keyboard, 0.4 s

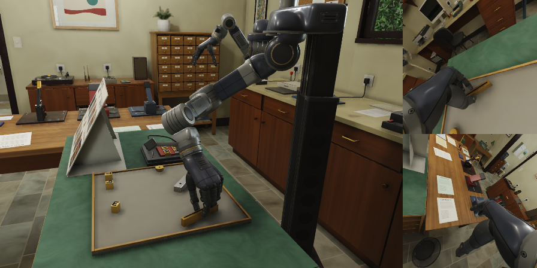R 20 134 1557, 0 100 0, -96 0 29, 96, tips 15 -12 123, 21 106 124, 4 106 125, -13 107 122, -28 104 102. L 5 413 630, 0 100 0, -64 0 77, 4, tips 15 -33 124, 16 -61 125, 6 -43 74, -10 -40 66, -22 -39 59. Base. Camera 446, 1 32 95, 100 -2 0

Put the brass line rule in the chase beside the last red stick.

L> x4 thumb 1 -7 -2 index 1 7 -1 middle 0 0 -1 ring 0 0 -2
